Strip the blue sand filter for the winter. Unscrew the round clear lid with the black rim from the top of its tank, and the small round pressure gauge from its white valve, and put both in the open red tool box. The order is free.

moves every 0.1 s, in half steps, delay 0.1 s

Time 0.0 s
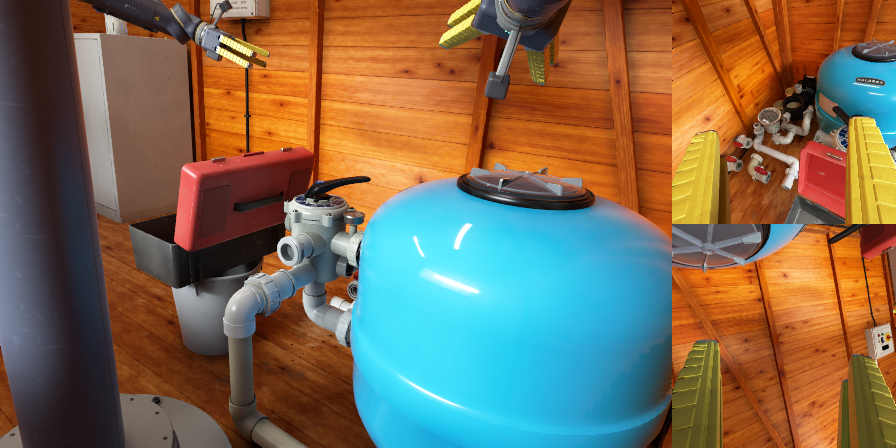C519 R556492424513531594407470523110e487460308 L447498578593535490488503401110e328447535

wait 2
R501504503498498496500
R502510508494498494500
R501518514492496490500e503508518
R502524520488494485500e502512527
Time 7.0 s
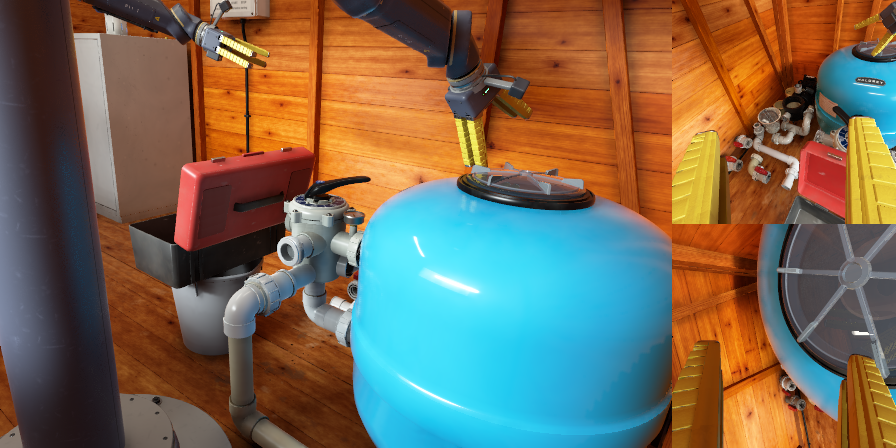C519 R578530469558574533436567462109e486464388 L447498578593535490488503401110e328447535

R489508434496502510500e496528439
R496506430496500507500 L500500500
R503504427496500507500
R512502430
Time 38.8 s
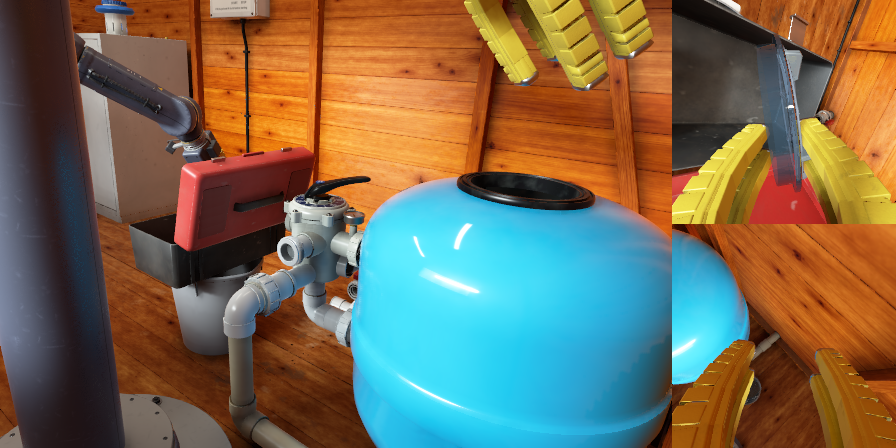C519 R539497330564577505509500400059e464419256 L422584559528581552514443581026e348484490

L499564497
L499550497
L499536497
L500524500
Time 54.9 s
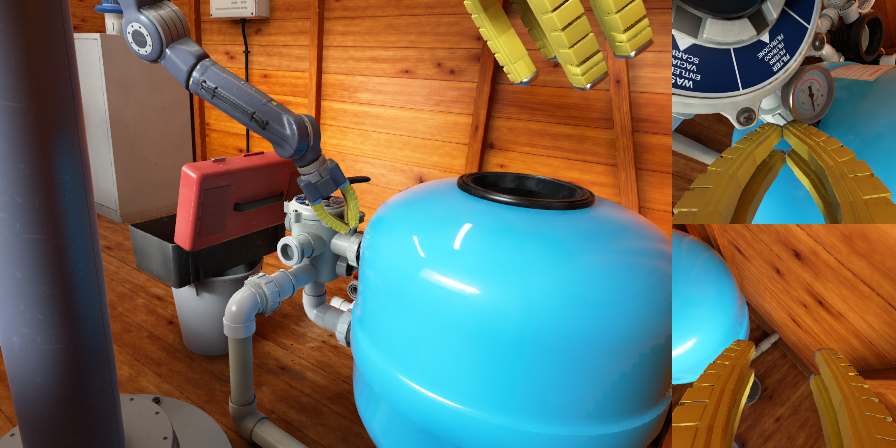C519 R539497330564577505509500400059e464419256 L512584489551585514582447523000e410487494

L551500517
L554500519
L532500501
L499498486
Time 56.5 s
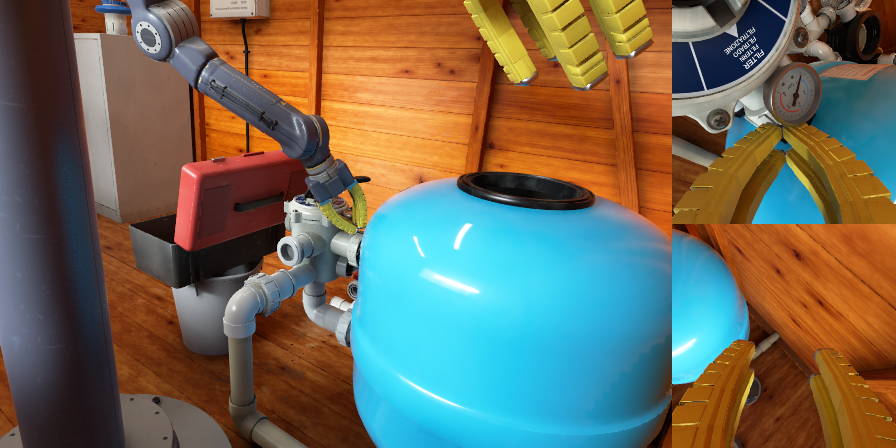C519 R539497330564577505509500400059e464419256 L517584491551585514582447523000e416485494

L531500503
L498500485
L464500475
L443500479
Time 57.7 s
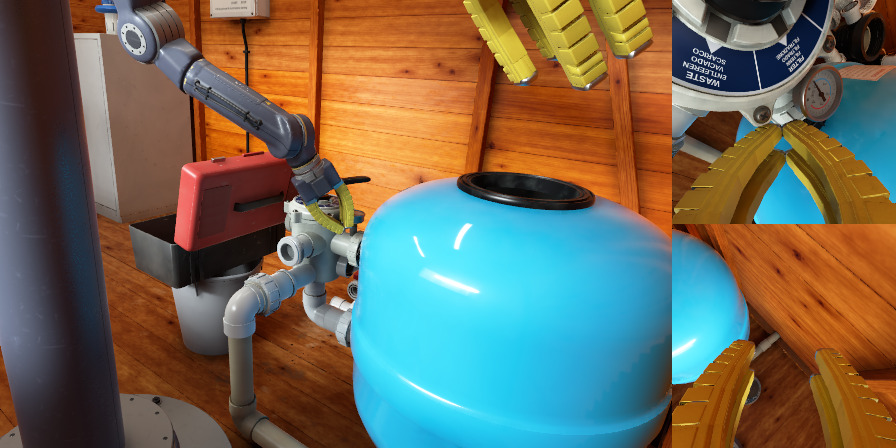C519 R539497330564577506509500400059e464419256 L507584489551585514582447523000e405488495

L486478496500500500540
L482468496500500500540
L482466496500498500540
L493478503493490503538
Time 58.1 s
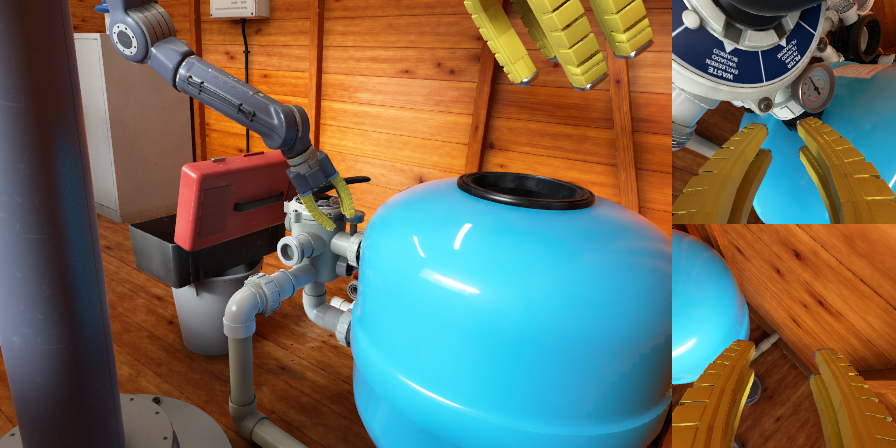C519 R539497330564577506509500400059e464419256 L503578488551585515582447524042e398488498

L510490511486482508500
L518496516482476510500
L519496519479472511500
L519496519478472510500
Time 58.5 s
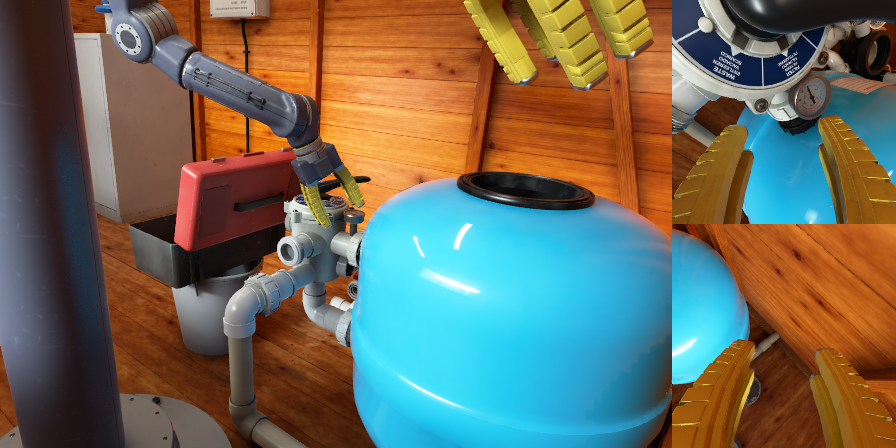C519 R539497330564577506509500400059e464419256 L506576491543590511579457544067e403487497

L519494519479472511500
L520494521479472511500
L519496519478472512500
L519496519478472512500
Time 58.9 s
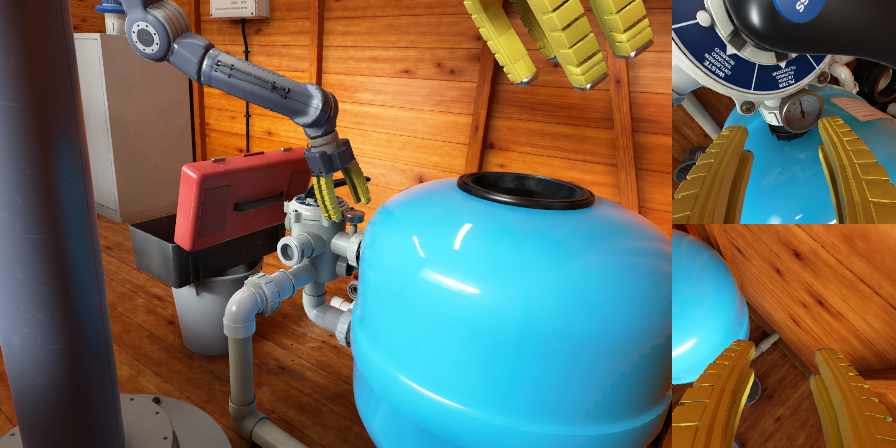C519 R539497330564577505509500400059e464419256 L510575496534594504570472566067e411486497

L519496519479472511500
L521498520479472511500
L522504518480474509500
L517518510489484507500
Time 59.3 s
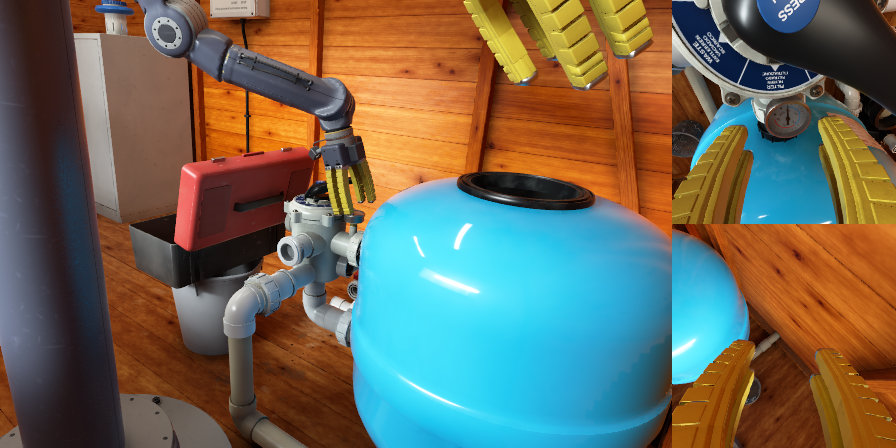C519 R539497330564577505509500400059e464419256 L515575500526596495556489582067e420483497

L511532502496494502500
L510532499
L506526499
L506514499
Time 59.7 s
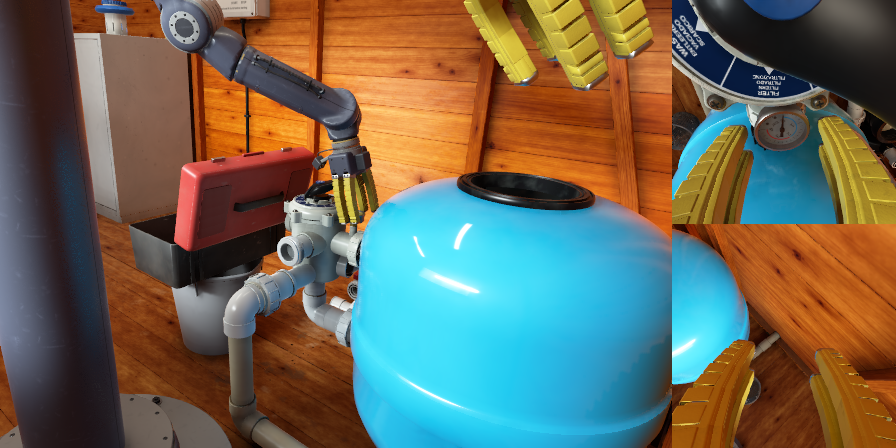C519 R539497330564577505509500400059e464419256 L517581500525597494553491584067e428481495

hold
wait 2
L500500500500500500477
hold
hold
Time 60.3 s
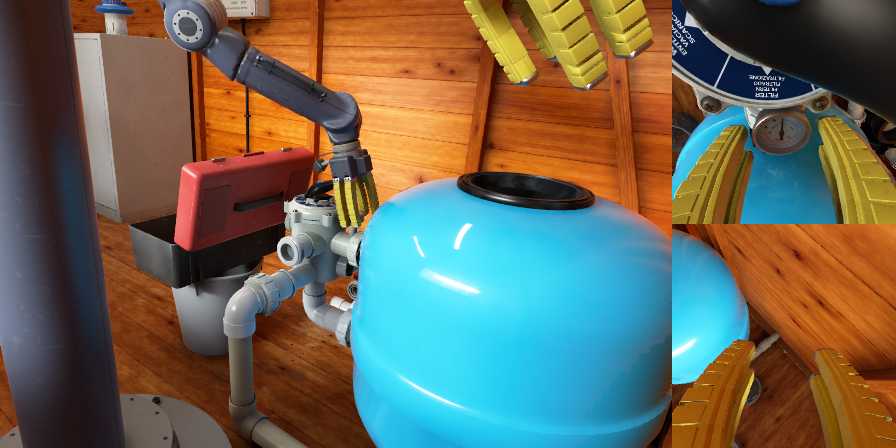C519 R539497330564577506509500400059e464419256 L517582500525597494553491584067e428481494

hold
hold
hold
L499500502
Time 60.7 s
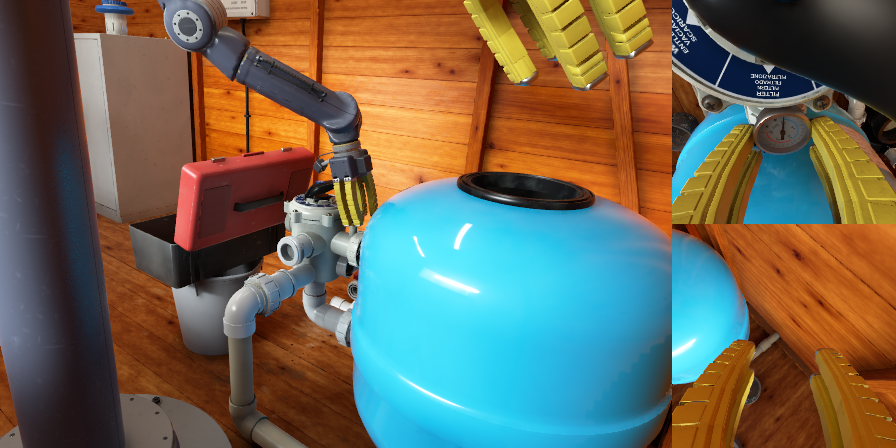C519 R539497330564577506509500400059e464419256 L517582500525597494553491584049e428481494

hold
L499500502500500500493
hold
hold
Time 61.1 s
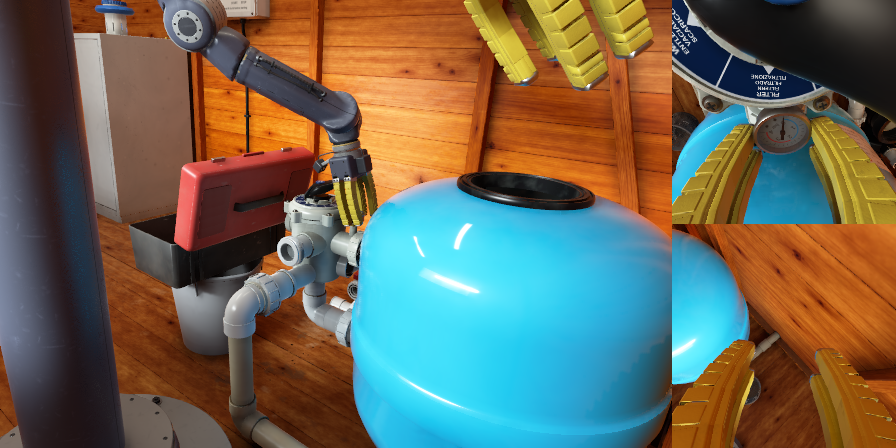C519 R539497330564577506509500400059e464419256 L517582500525597494553491584049e428481494

L499500502502500501504
hold
L499502502500500500500
hold
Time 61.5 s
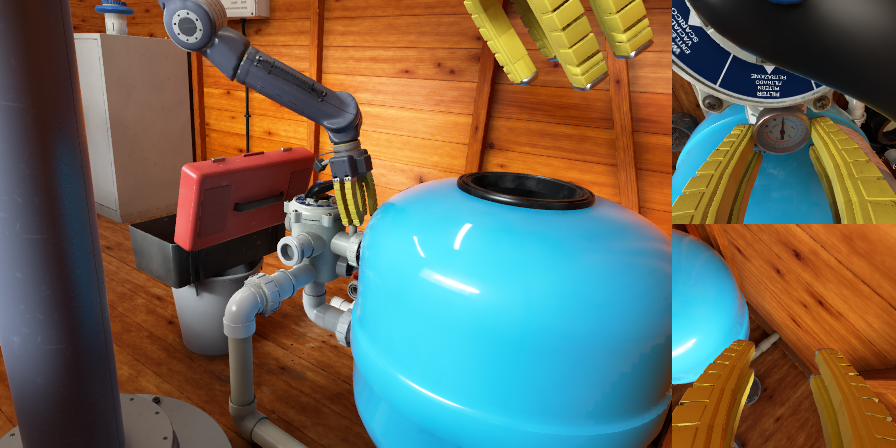C519 R539497330564577506509500400059e464419256 L517582500525597494553491584048e428481494

hold
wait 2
L500500500
L500498500
L500496500
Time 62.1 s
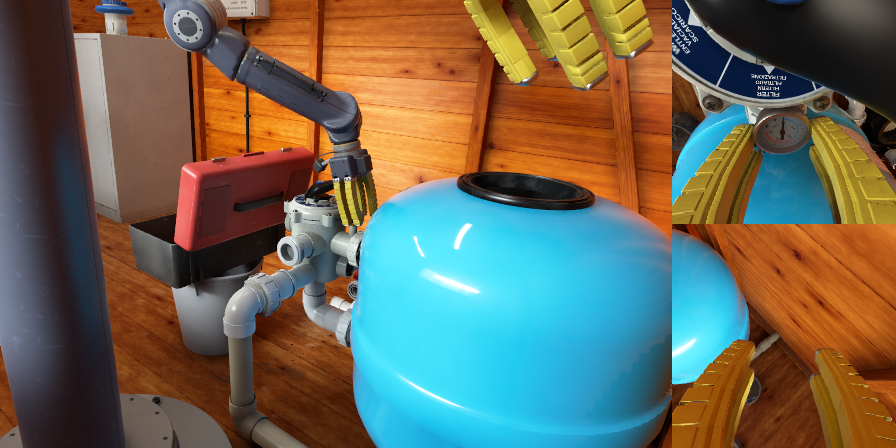C519 R539497330564577506509500400059e464419256 L517582500525597494553491584049e428481494

L500494500
L500494500
L500494500
L500494500
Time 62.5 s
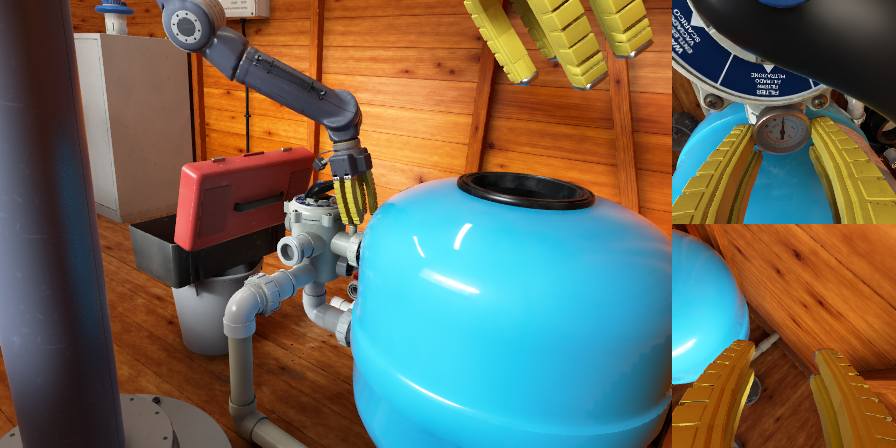C519 R539497330564577506509500400059e464419256 L517581500525597494553491584049e427481495

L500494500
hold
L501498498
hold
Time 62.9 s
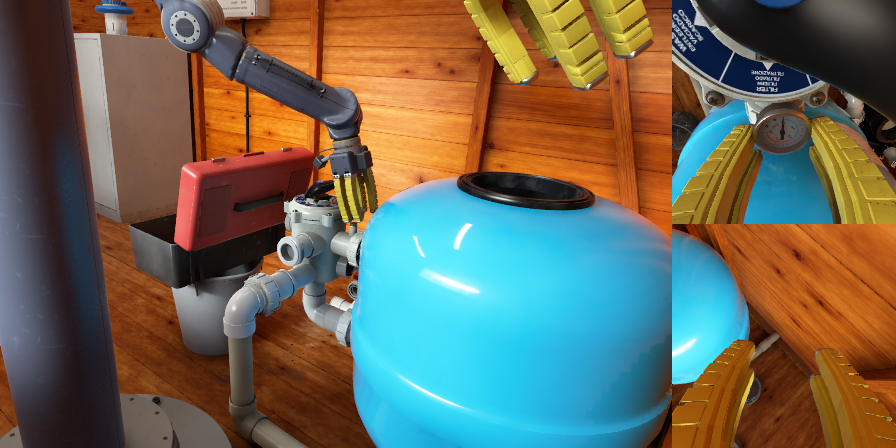C519 R539497330564577506509500400059e464419256 L517580500525597494553491584049e427481495

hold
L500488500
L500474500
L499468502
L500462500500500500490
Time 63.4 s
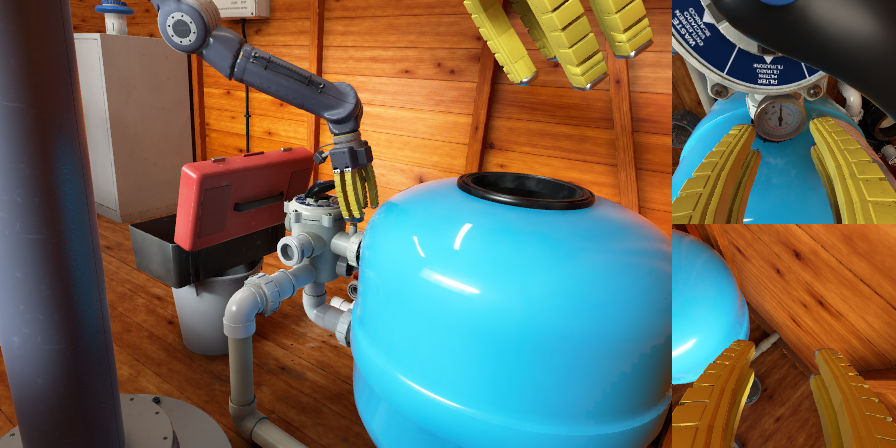C519 R539497330564577506509500400059e464419256 L517575500525597494553491584052e424482496

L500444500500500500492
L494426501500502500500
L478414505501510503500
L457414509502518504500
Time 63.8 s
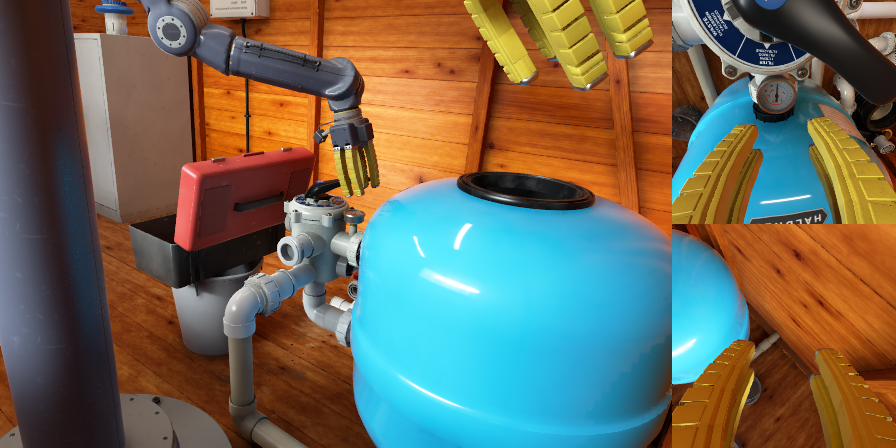C519 R539497330564577506509500400059e464419256 L516562500525597494554491583046e419483498

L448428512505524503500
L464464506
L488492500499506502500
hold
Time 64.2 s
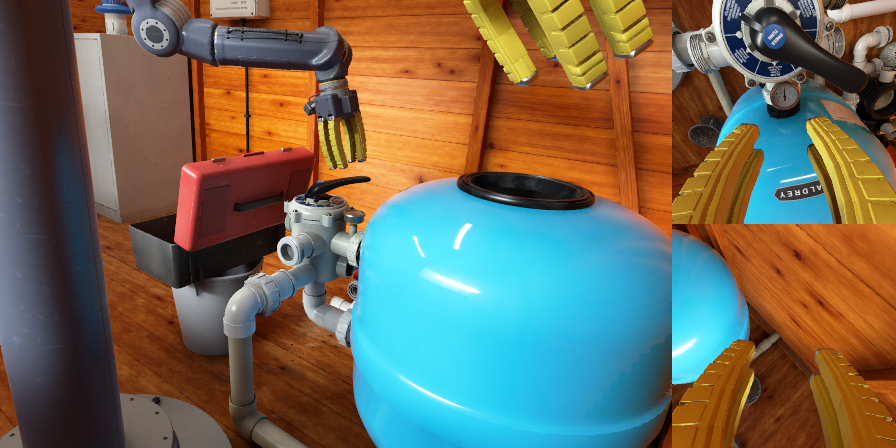C519 R539497330564577506509500400059e464419256 L508550501523597494565490576046e408484505

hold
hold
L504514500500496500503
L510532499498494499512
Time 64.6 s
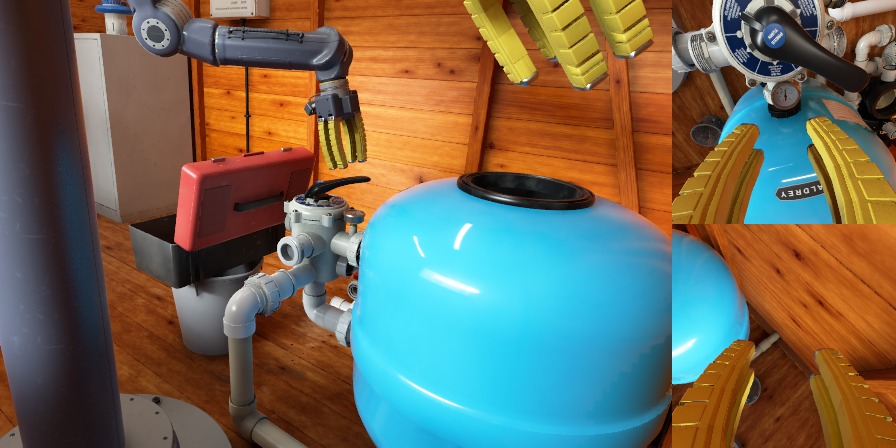C519 R539497330564577506509500400059e464419256 L508551502523597494564490576046e409484505

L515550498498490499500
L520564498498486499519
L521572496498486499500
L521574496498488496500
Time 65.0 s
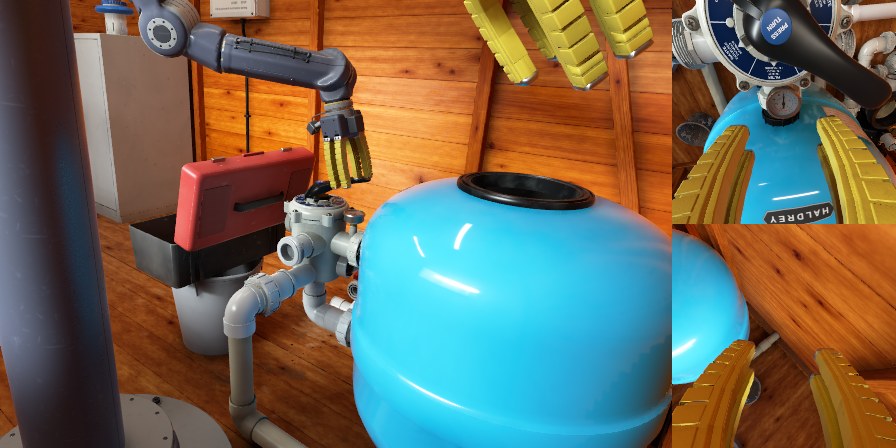C519 R539497330564577505509500400059e464419256 L512565501524597494557491582066e415484500

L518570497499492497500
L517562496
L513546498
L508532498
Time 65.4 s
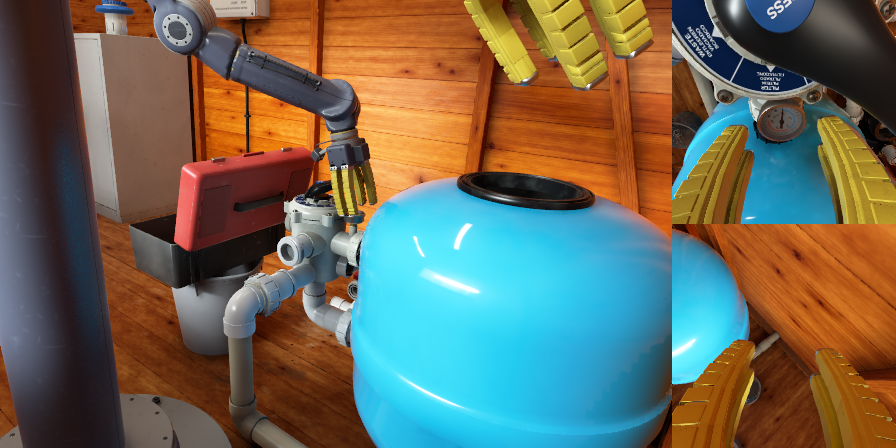C519 R539497330564577505509500400059e464419256 L516578500525597494554491584066e425482496

L506526499
L507522497
L504514498
hold
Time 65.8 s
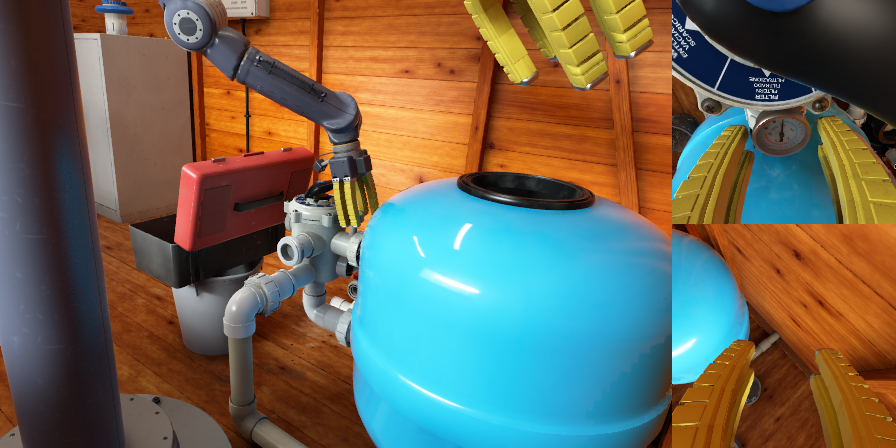C519 R539497330564577505509500400059e464419256 L517583500525597494554491584066e429481494

hold
hold
L499500502500498500476
hold
hold
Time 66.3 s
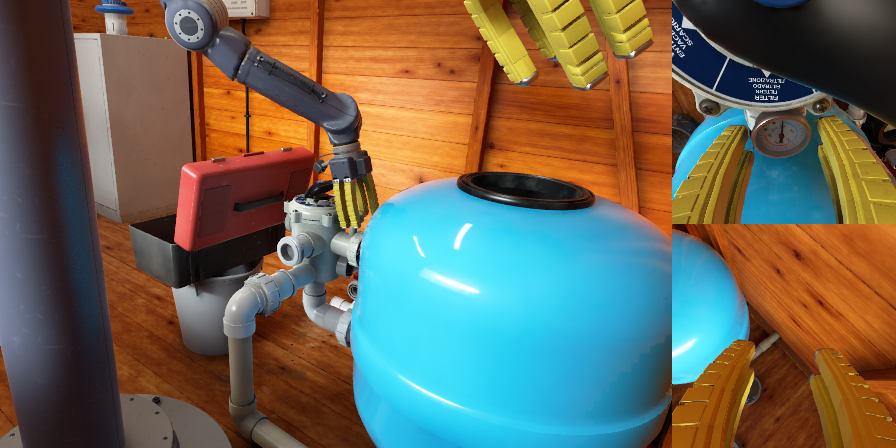C519 R539497330564577506509500400059e464419256 L517583500525597494553491584066e429481494

hold
hold
hold
hold
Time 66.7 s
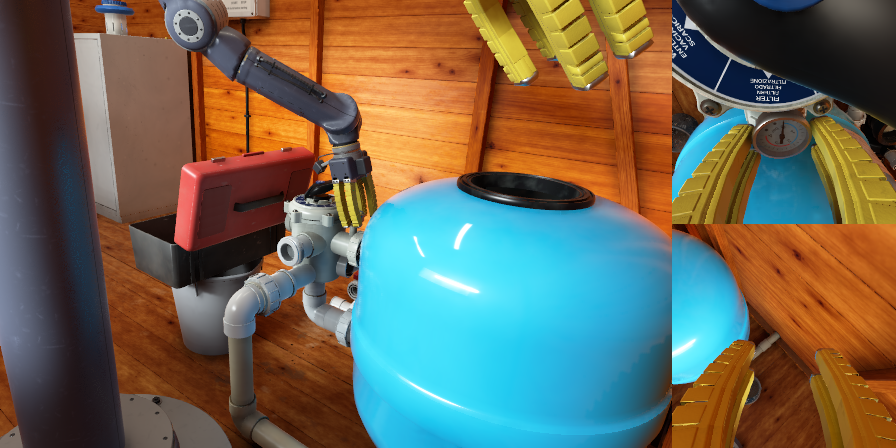C519 R539497330564577506509500400059e464419256 L517583500525597494553491584049e429481494

hold
hold
L503500502500502500490
hold
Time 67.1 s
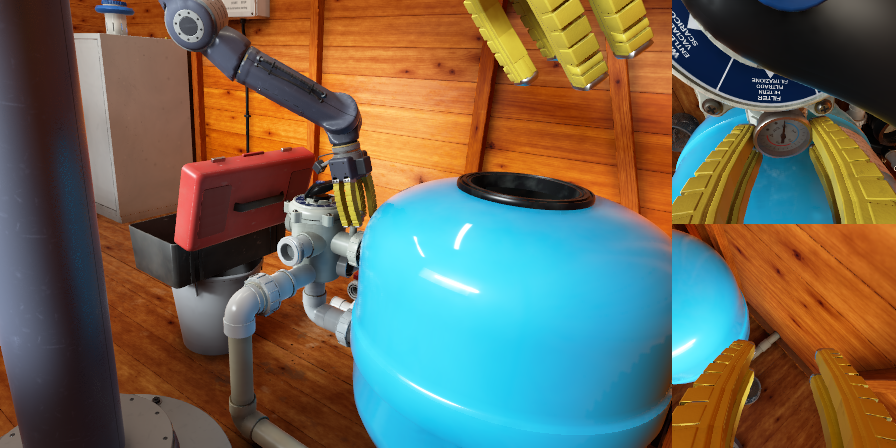C519 R539497330564577506509500400059e464419256 L517583500525597494553492584049e429481494

L503500502501500498500
hold
hold
hold
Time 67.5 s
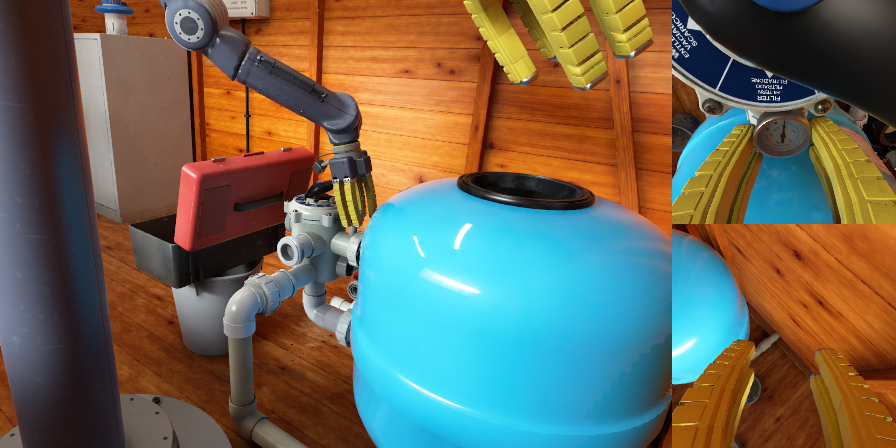C519 R539497330564577506509500400059e464419256 L517583500524597494553492584048e429481494

L502498501
L502496501
L502494501
L502490501
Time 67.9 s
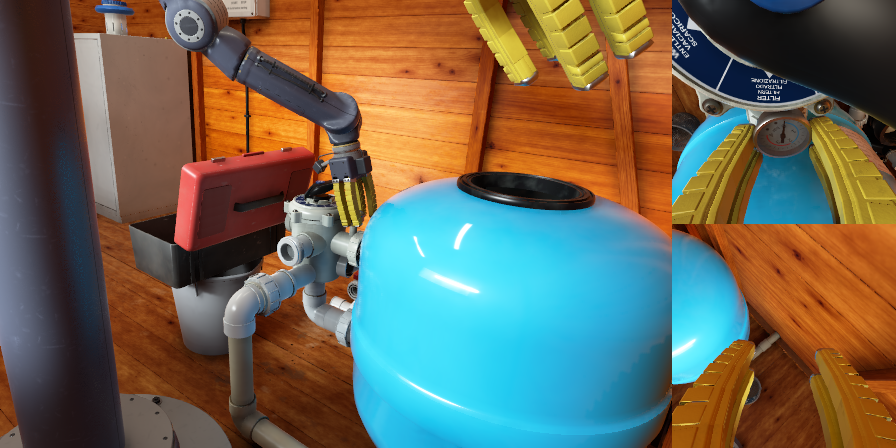C519 R539497330564577506509500400059e464419256 L517582500524597493553492584048e429481495

L502488501
L502484501
L498490499
L497492498
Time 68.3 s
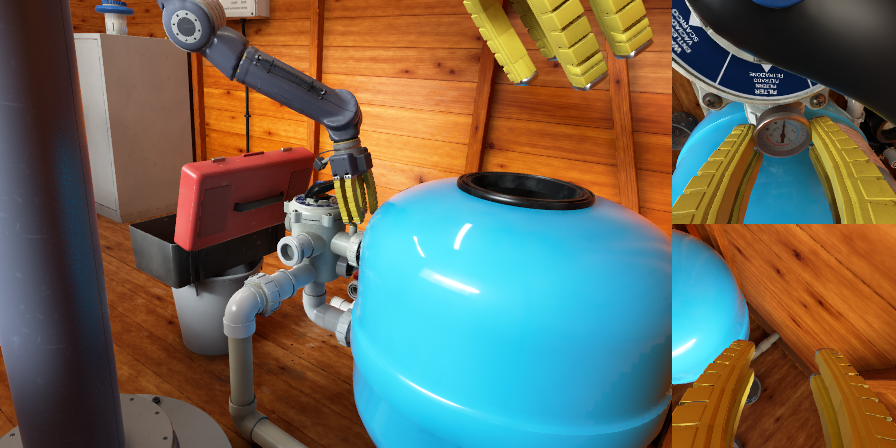C519 R539497330564577506509500400059e464419256 L517580500525597494553491584048e427481495

L498490499
L500490500
L500492500
L500494500
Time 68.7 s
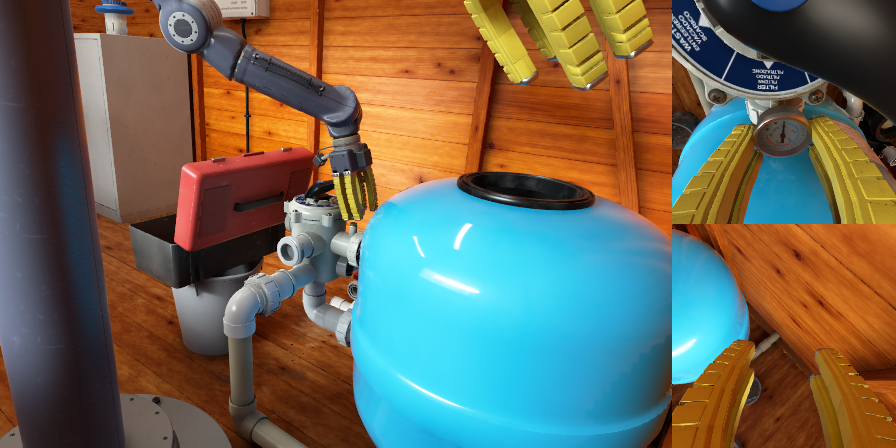C519 R539497330564577506509500400059e464419256 L517578500525597494553491584048e425482496

hold
hold
L500490500
L500480500
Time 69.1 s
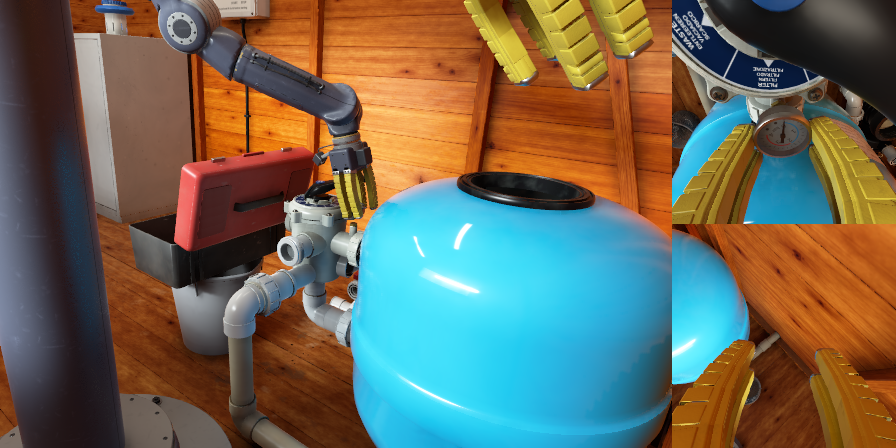C519 R539497330564577506509500400059e464419256 L517577500525597494553491584048e425482496

L500476500
L500478500
L499478502
L499478502
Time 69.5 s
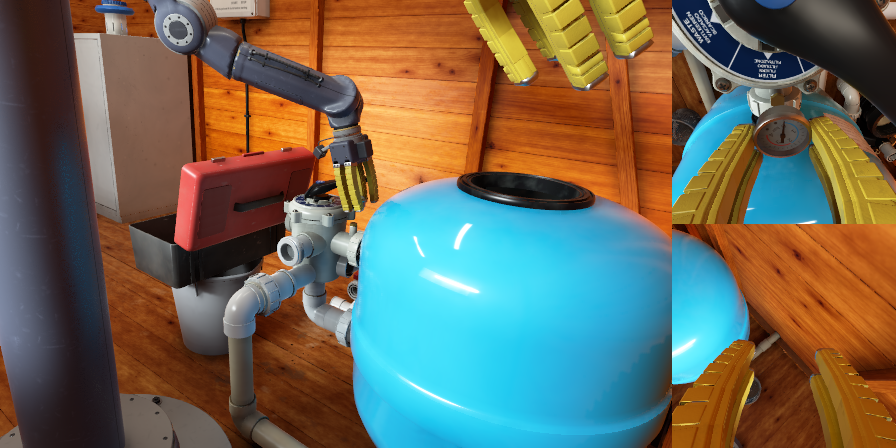C519 R539497330564577506509500400059e464419256 L517572500525597494553491584048e422483497

L500474500
L501468498
L498454499500502500500
L490438501502506501500
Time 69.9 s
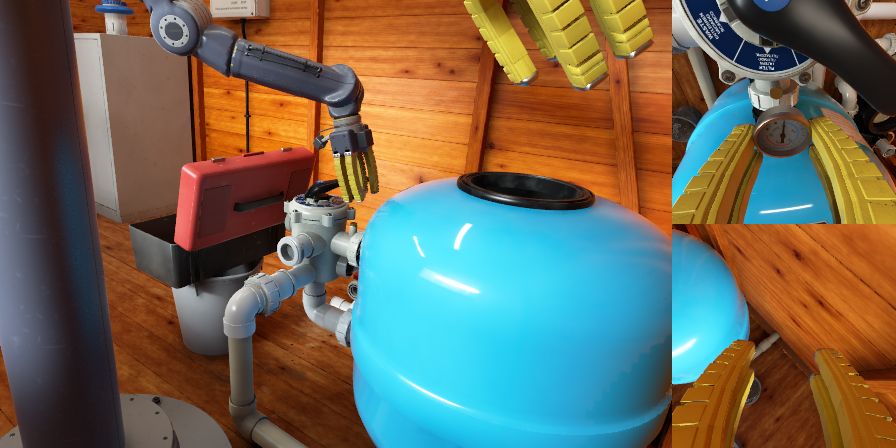C519 R539497330564577506509500400059e464419256 L517566500525597494553491584048e419483499

L471428505503514502500
L452426510502524504500
L434432511504532505500
L426438513504536505500
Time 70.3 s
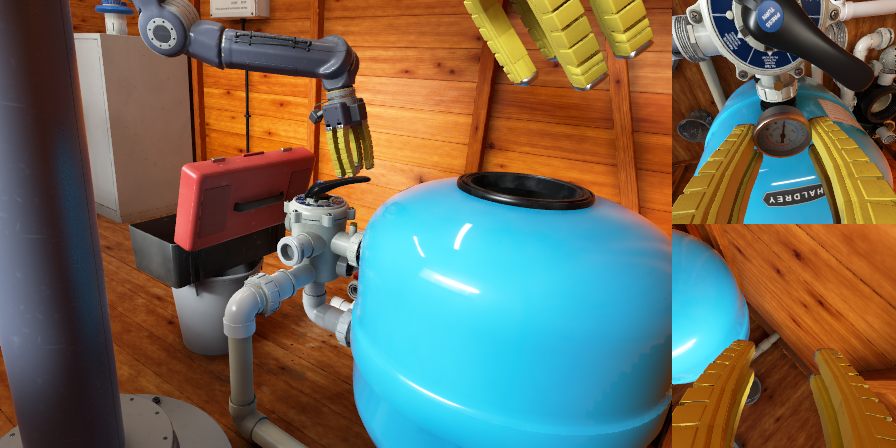C519 R539497330564577506509500400059e464419256 L509550501523597494564489576048e407483507

L422444513504536505500e435490549
L421450515504538505500
L415458516506538506500
L412466516506538506500
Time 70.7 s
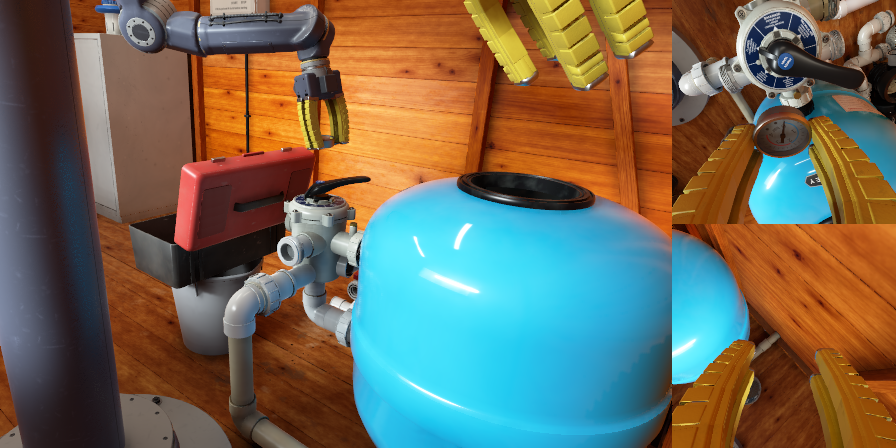C519 R539497330564577506509500400059e464419256 L492538504519598492583488555048e393480518

L411474515504538505500
L406484515504538505500e426468548
L402492517507538504500e424466543
L402496517507536504500e424460543
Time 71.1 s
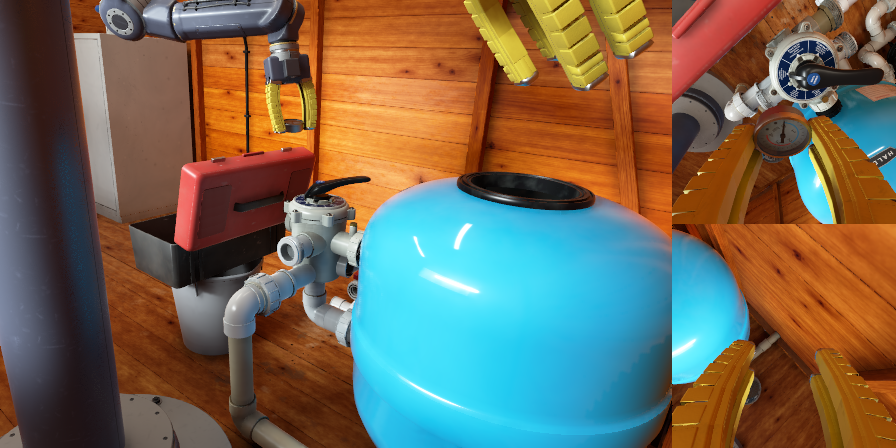C519 R539497330564577506509500400059e464419256 L471533508514599492595489529048e376473529

L405500517506536506500e427456542
L404502518506538506500e429454539
L405500517505538503500
L405500517505536503500
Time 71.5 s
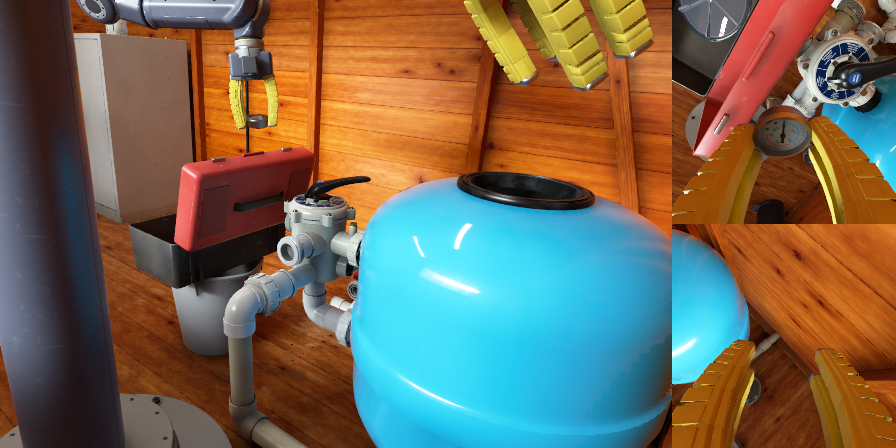C519 R539497330564577506509500400059e464419256 L450533511509599494600491500048e360462538

L405500517507536504500
L405500517506536506500e439440531
L407500518506536506500e441438527
L406502519507536504500
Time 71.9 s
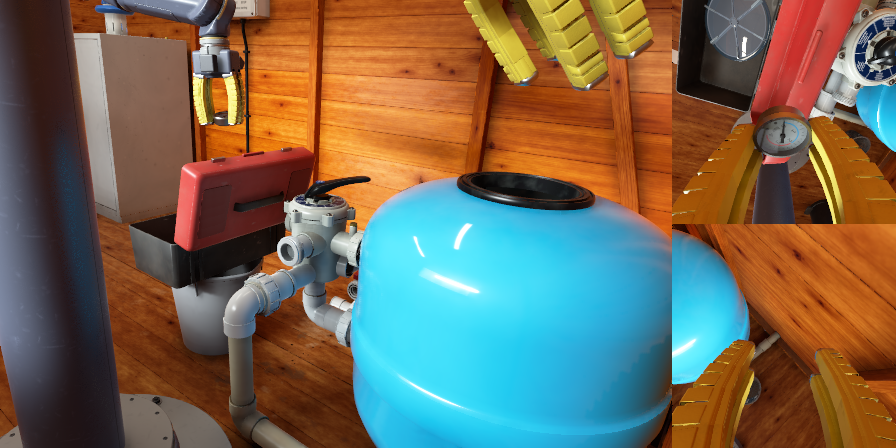C519 R539497330564577506509500400059e464419256 L429532515505600497596494473048e346449545

L404508518507536504500
L406518515505534503500
L419540513505530503500e464466501
L436564512505524503500e471500482
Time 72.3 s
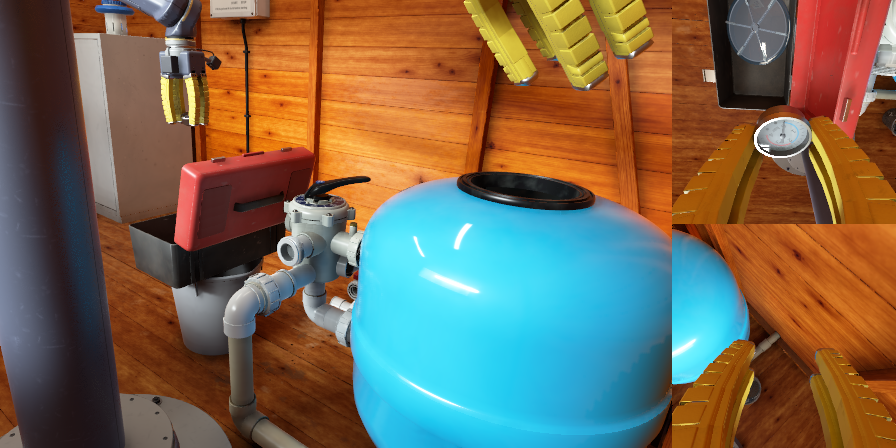C519 R539497330564577506509500400059e464419256 L411535518503600500587498450048e338437549

L460582508503514502500e484532469
L482592503502506501500e495552459
L493598500e505562454
L498598499e509562454
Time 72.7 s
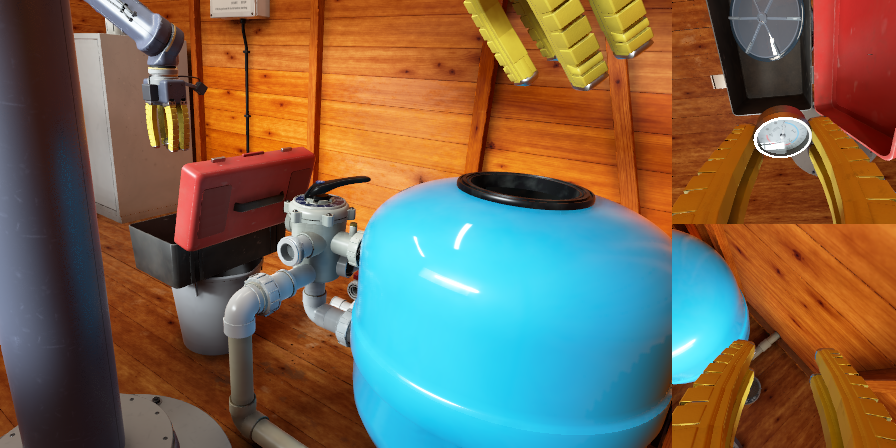C519 R539497330564577506509500400059e464419256 L401555520501600502580500440048e335446541

L501596498e515560453
L501594498e518558455
L500588500e522552460
L500578500e523546463
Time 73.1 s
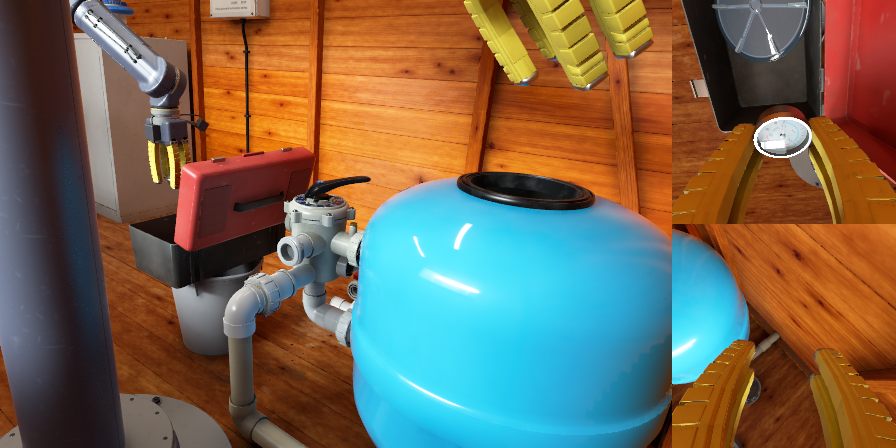C519 R539497330564577506509500400059e464419256 L401576520501600502580500440048e340459531

L500560500
L500540500
L502518501
hold
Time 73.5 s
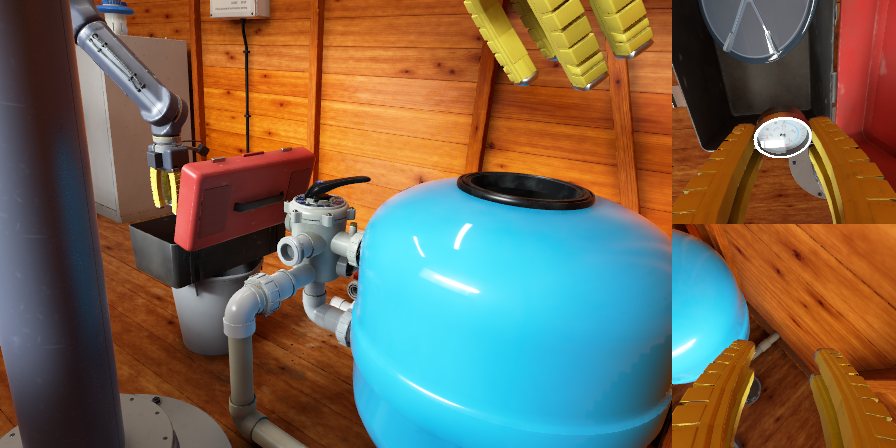C519 R539497330564577506509500400059e464419256 L401588520501600502580500440048e344465527

hold
L500514500
L500534500
L500554500
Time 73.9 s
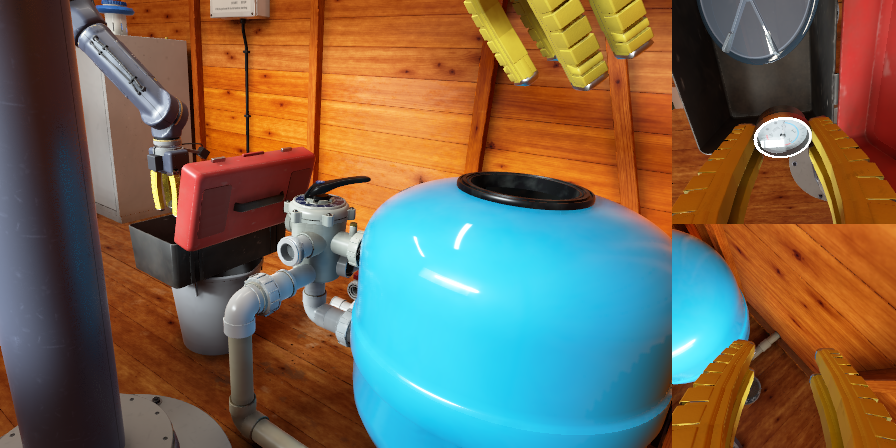C519 R539497330564577506509500400059e464419256 L401591520501600502580500440048e345467525

L500568500
L500574500
L500576500e547542458
L498578499e556544455
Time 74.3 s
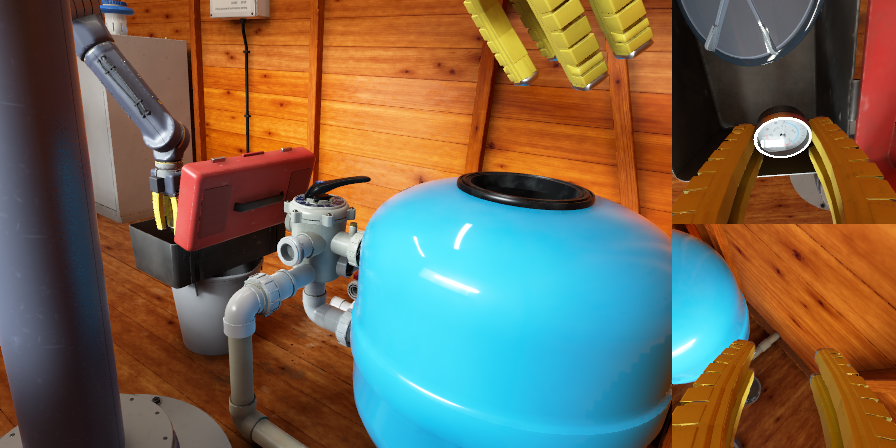C519 R539497330564577505509500400059e464419256 L401604520501600502580500440048e352473520

L499576497500500500500e568542455
L500568500
L500558500
L499544502
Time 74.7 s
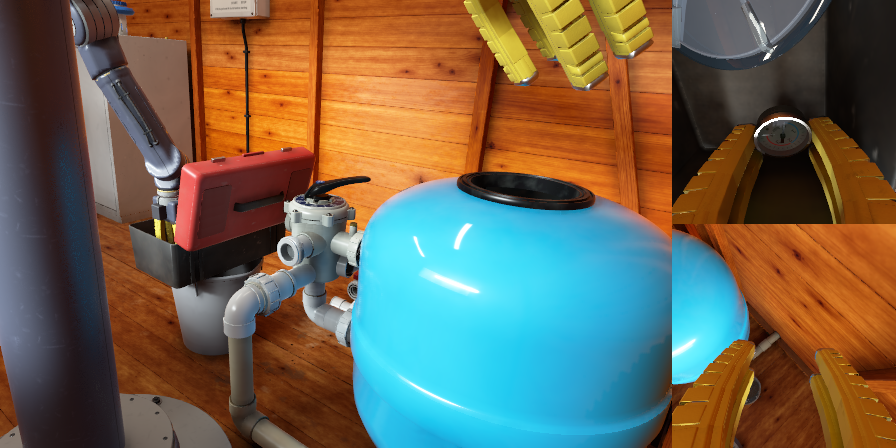C519 R539497330564577505509500400059e464419256 L401621520502600501580499440048e367482511

L499534502
L498528499
L500522500
L501512503
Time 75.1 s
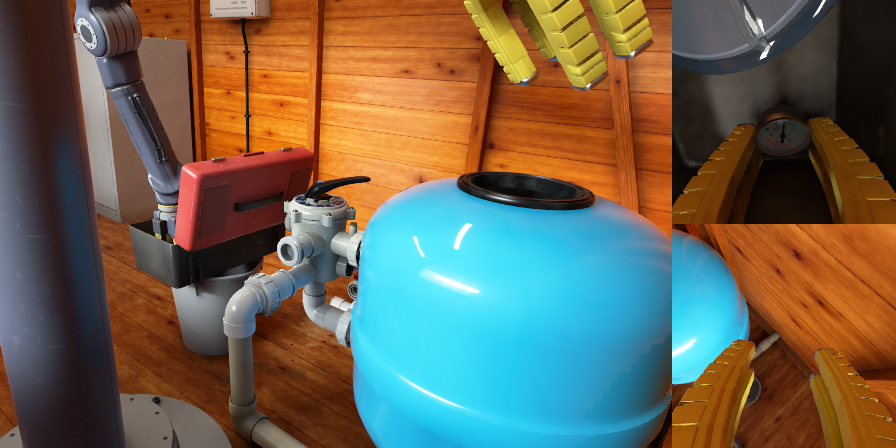C519 R539497330564577505509500400059e464419256 L401629520502600502580500440048e385488501

hold
hold
hold
L500500500501500498511
